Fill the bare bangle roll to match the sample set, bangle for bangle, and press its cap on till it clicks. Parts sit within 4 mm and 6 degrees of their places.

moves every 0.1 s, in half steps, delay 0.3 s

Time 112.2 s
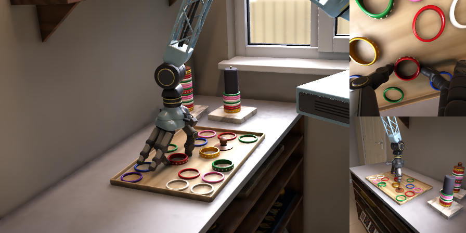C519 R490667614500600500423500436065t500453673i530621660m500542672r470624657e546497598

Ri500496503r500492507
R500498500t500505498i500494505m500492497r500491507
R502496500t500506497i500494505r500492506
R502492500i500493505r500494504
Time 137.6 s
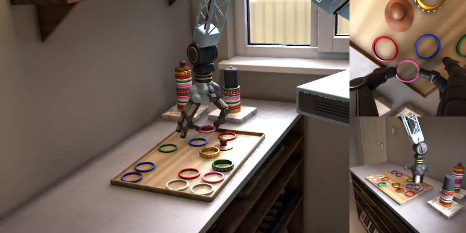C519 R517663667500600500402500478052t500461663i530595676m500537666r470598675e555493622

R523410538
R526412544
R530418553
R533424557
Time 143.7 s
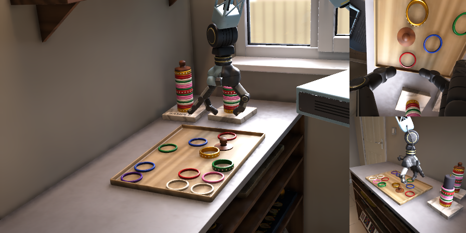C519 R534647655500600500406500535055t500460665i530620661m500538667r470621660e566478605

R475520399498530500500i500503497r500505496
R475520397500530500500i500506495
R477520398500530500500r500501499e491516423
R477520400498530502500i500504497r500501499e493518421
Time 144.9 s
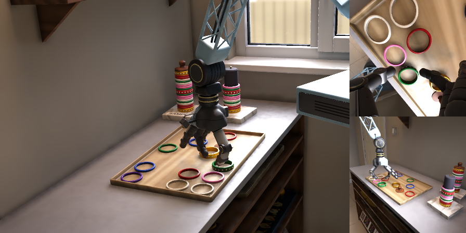C519 R517660588501600500452500588057t500459665i530624657m500539667r470624658e561489554

R495502484
hold
hold
hold
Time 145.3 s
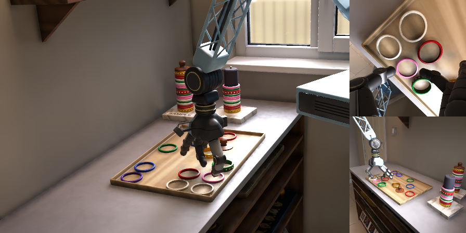C519 R515662578501600500462500592057t500459665i530624657m500539667r470624658e563493543

hold
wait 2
R506508505
R509516507
R505520506502500502500
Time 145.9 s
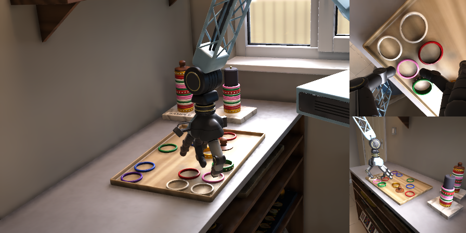C519 R515662578500600500462500592057t500459665i530624657m500539667r470624658e562493543

R502520502504500502500
R502520500
R500516498
R500508500
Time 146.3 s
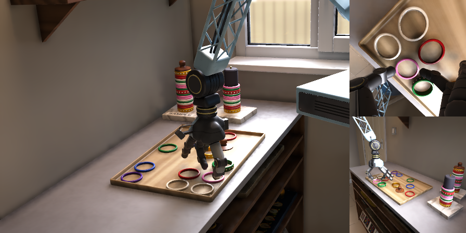C519 R516666579500600501461499592057t500459665i530624657m500539667r470624658e560495544

hold
Rt500502500m500498500r500501499
Rt500504499i500497503m500493498r500499501
Ri500493506r500497502
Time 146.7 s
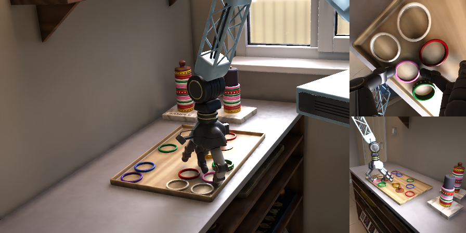C519 R516668579500600501461499592057t500459665i530624657m500539667r470624658e559496544

Rr500496503
Rm500495499r500497503
R500500500i500496503r500494505
Ri500496503r500494505
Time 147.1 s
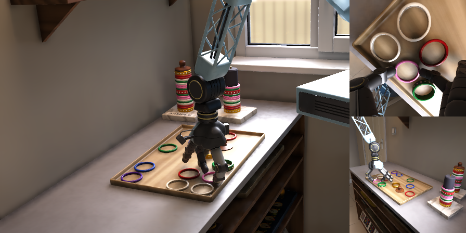C519 R516668579499600501461499592055t500460664i530621661m500538666r470621660e559496544

R502498502t500503499i500496503m500495499r500497502
R502496502t500504498i500496503m500494498r500499501
R500490500498500500500i500496503m500494498r500499501
R500482500t500504499i500495503m500493498r500496502
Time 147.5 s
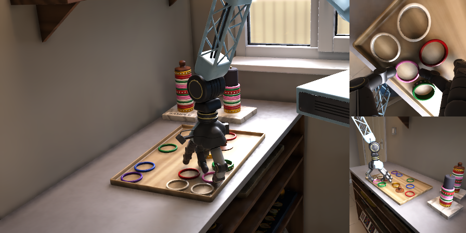C519 R516668579499600501461498592053t500461664i530615665m500537666r470615665e559496544

R500478502498500500500t500505498i500496503m500492497r500499501
R502478500t500506498i500495503m500491497r500499501
R502488500500500498500t500507498i500495503m500490497r500495503
Rm500489496r500497502
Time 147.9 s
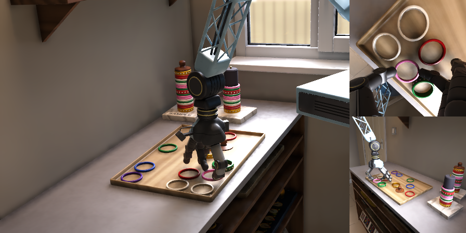C519 R516664579499600500461500592052t500461663i530610668m500536666r470612667e561493545

Rt500508497i500495503m500488496r500497502
Ri500494503m500487496r500495503
R500496502
R501478506500496500500t500509497i500495502
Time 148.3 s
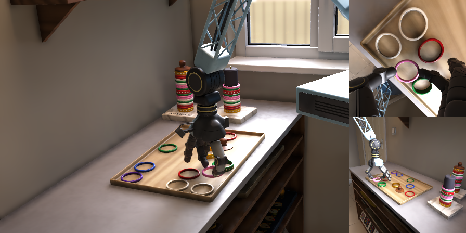C519 R516663579500600500461500592052t500461663i530605671m500536666r470609669e562493545

R505458516500492500500i500495502r500496502e528472504
R511440539500484500500i500495502r500496502e534458521
R515432562500478500500e535450541
R515434580500474500500r500496502e532452553
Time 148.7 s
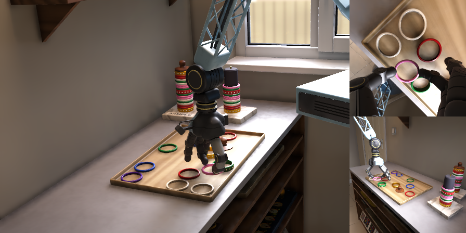C519 R516660580500600500459500591052t500461663i530599674m500536666r470605672e563491545

R519440586500474500500e525458556
R518448588500474498500r500496502
R520452590500474498500
R520458594500474500500
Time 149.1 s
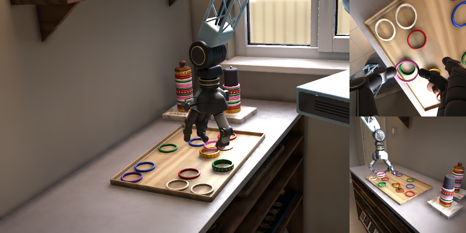C519 R519646594499600500445500583052t500461663i530595676m500536666r470600674e571481553

R520460594502474500500
R522462596502474498500
R522464596500474498500e512486549
R522466598500476500500
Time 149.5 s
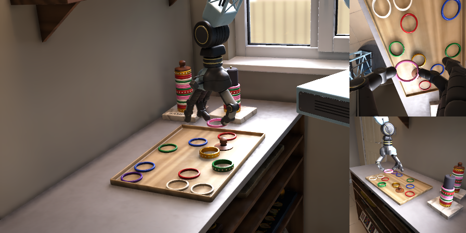C519 R524634616499600500427500568052t500461663i530595676m500536666r470597676e577472571

R520468596502476500500
R520470598502474500500
R522472598502474498500
R521474600502474498500
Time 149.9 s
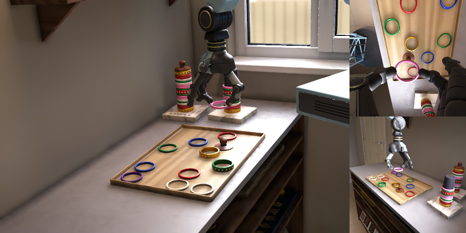C519 R528627635499600499417500555052t500461663i530595676m500536666r470597676e579469580

R522474598500474500500e500500548
R521476600500474500500
R521478600502476500500
R521480600502476500500
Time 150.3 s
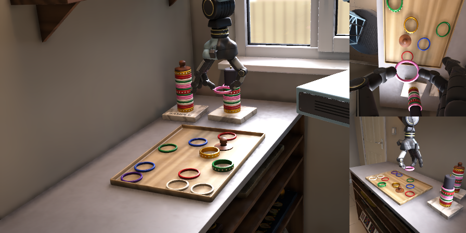C519 R533621656500600500407500537052t500461663i530595676m500536666r470597676e581467592

R523482600502474500500
R521484602502474500500
R521486602502476500500
R521490602502476500500e489518557
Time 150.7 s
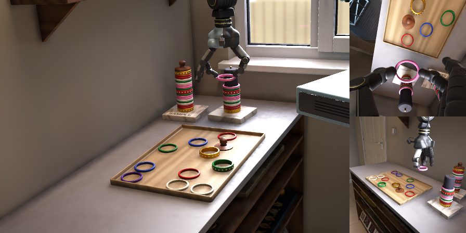C519 R537617678500600500402500518052t500461663i530595676m500536666r470597676e581468604

R524492598500476500500e489522557
R520496588500478500500e493520556
R518498574502480500500e496518548
R511498553502486500500
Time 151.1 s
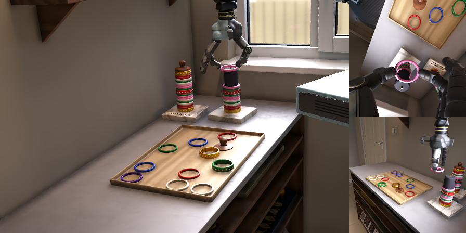C519 R542614701500600500400500498052t500461663i530595676m500536666r470597676e580471617

R507500533502492500500
R503500516
hold
R500498500
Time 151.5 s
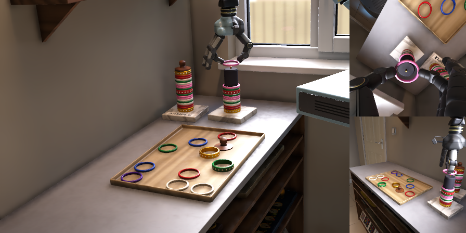C519 R545614715500600500401500485052t500461663i530595676m500536666r470597676e579475627

R500498500500500500500
hold
hold
hold
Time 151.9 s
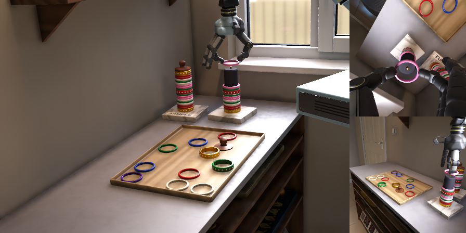C519 R546614717500600500401500484052t500461663i530595676m500536666r470597676e579476629

R500516500
R498532500
R498538500
R500536498
R502540500
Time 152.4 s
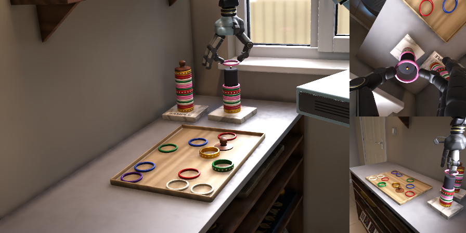C519 R546616717500600500401500484052t500461663i530595676m500536666r470597676e578477630

R502544500
R500546500e481520516
R498544500e481522514
R498536500e487518513
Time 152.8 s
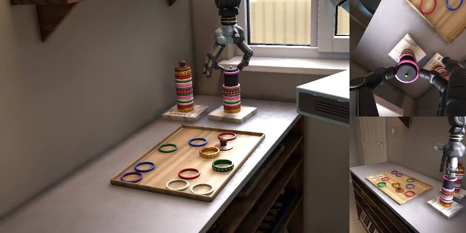C519 R545623716500600500401500484052t500461663i530595676m500536666r470597676e575479633

R500526500t500507498m500491497r500499500e491512511
R500512500t500502499m500497499
Rt500500501m500500501r500501500
Rm500501502r500501500
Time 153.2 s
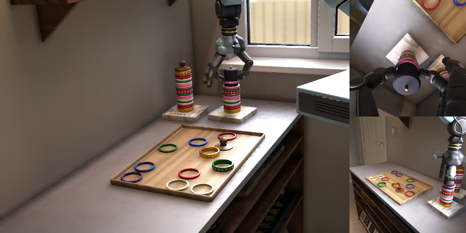C519 R546633716500600500401500484052t500461663i530595676m500536666r470597676e572484636

Rt500500502m500502503
Rt500499502m500502503
Rt500499503m500502503
hold
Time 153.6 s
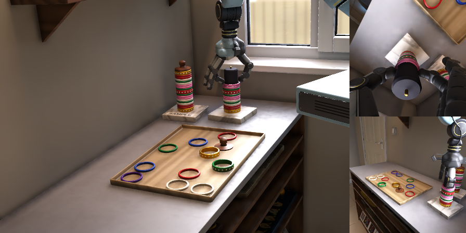C519 R546634716500600500401500484053t500460664i530595676m500536666r470598675e571484637

hold
R500500500
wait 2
R500502480
R496504455500496500500t500500498i500530481m500500498r500527481
R490506425500486500500t500502497i500529482m500499499r500526482
R484512404500476500500t500505497i500518489m500495499r500516489
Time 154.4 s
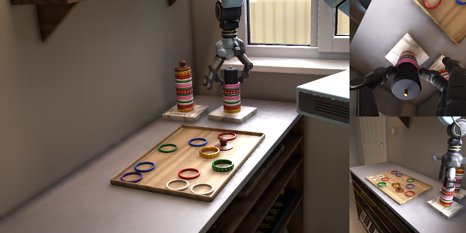C519 R545634716500600500401500484057t500459667i530595676m500539670r470598676e571484637

R481516394500470500500i500498502r500495504e506478454
R477516394500466500500t500498501i500504497m500501500r500504497e504480454
R477518394498466500500t500499501i500504497m500499499r500503497e504484458
R479518396498468500500t500501501i500499500m500497498r500497502
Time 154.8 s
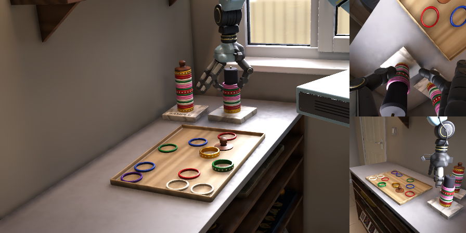C519 R542637696500600501405500469050t500462665i530619662m500536669r470618662e573479627

R477520396500468500500t500498500i500503497m500503498r500505496
R475518395500468500500i500504496m500504499
R477518396498466500500i500505496
R477520396498466500500i500505496
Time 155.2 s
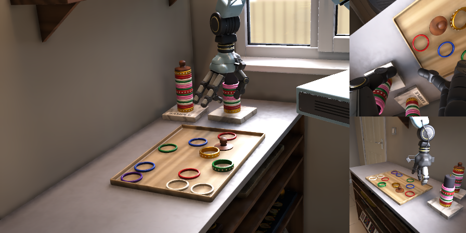C519 R538640676500600500414500449049t500462665i530619662m500534668r470618662e574476620

R475520395500468500500i500505496e488500459
R475520395500468500500e486502455
R475520397498468500500e485504461
R475520397498468500500i500501499
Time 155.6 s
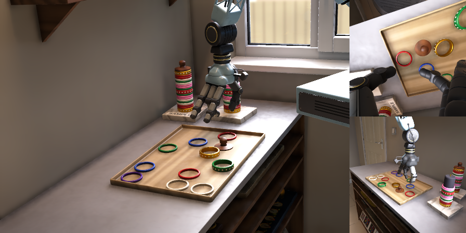C519 R533645653500600500430500429056t500459665i530622660m500539667r470624658e573475612

R475518397500468500500
R475520395500466500500
R475520395498466502500
R475520397498468502500
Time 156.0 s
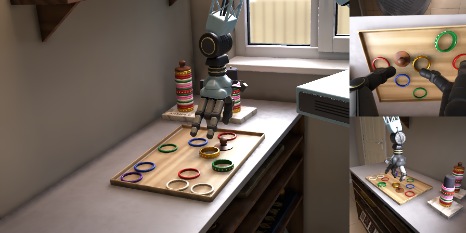C519 R526650627500600501453501412057t500459665i530625657m500539667r470624658e569476600

R475518397498468500500e483514446
R473518395500468500500e481516442
R473520395500468500500e483518446
R475520397498466502500e482518448
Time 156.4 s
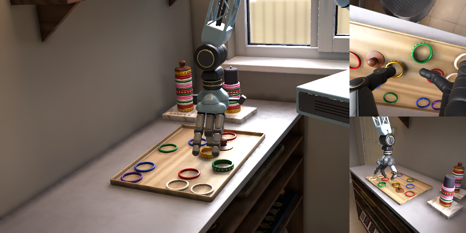C519 R521654607500600500473500404057t500459665i530625657m500539667r470624658e566478593

R475520397498466502500e485520446
R473518399500468500500e486520449
R478516410500472500500e488520455
R482512426498476502500e491516461
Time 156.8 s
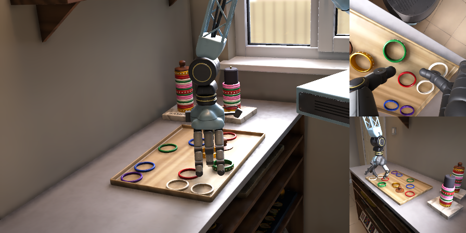C519 R515658584500600500498500400057t500459665i530625657m500539667r470624658e562482579

R487508447498484502500e494512473
R493506465500490500500e495508486
R495502484500494500500e496504496
Re500500502
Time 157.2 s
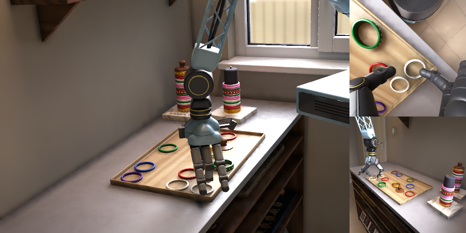C519 R511661565500600500519500402057t500459665i530625657m500539667r470624658e559486568

hold
hold
hold
hold
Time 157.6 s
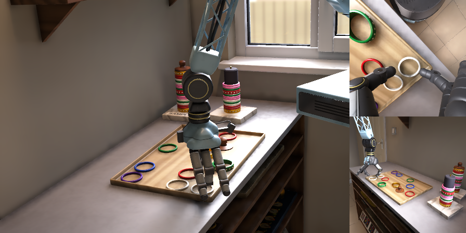C519 R510662562500600500522500402057t500459665i530625657m500539667r470624658e558487566

hold
R503508492
R503516486
R501522490498500500500
R500522498
R500518502498500500500
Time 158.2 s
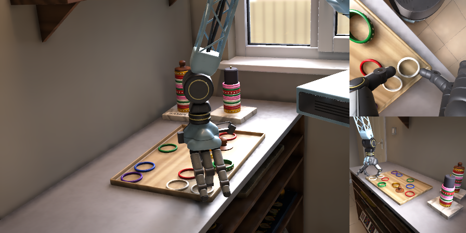C519 R510663561500600500522500402057t500459665i530625657m500539667r470624658e558488566

R500514498
R502508500
hold
R502504500
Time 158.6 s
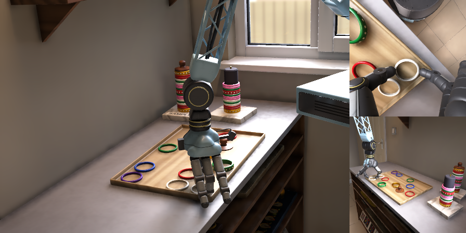C519 R510667560500600499522499402057t500459665i530625657m500539667r470624658e555491566

Rt500501498m500498498
Rt500504494m500495493
Rt500504499i500498501m500495499r500499500
Ri500495504m500494500r500497502
Rt500504500i500493506m500493500r500496504
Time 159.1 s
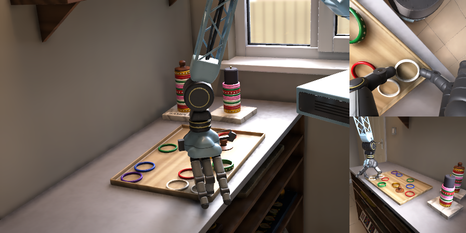C519 R510668560500600499522499402055t500460664i530625657m500538666r470624658e554491566

Ri500493505m500492497r500497502
Rt500505498i500492506m500491497r500498501
R500500502t500507498i500492506r500497503
Ri500493505m500489497r500492506
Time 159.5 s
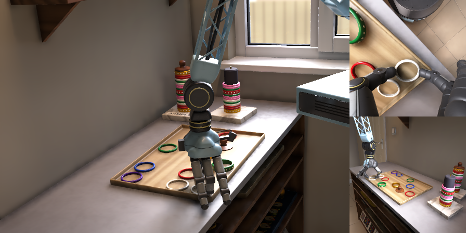C519 R510668560500600499522499402053t500461662i530620661m500537665r470618663e554491566

R500498500t500508497i500492505m500488496r500492505
R502496500i500492505r500492505
R502488500t500509497i500492505m500487495r500494504
R500482500502500500500i500492505m500486495r500492505
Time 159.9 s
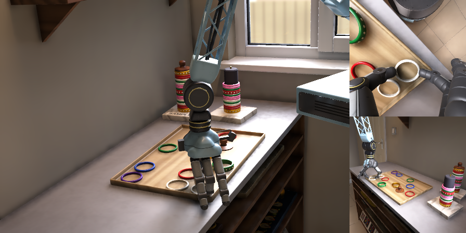C519 R510668560500600499522499402053t500461662i530610668m500537665r470613667e554491566

R500478500i500493504r500492504
R500478498r500495502
R500486500i500497501r500497501
Ri500498501r500495502
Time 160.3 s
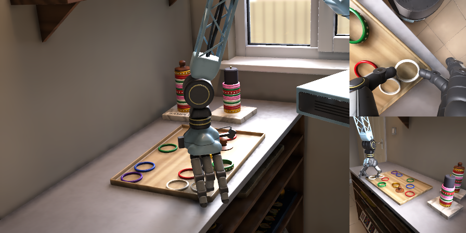C519 R510664560500600500522500402053t500461662i530600674m500537665r470602673e557489566

R500500500
Ri500498501
R502496502
R503478508
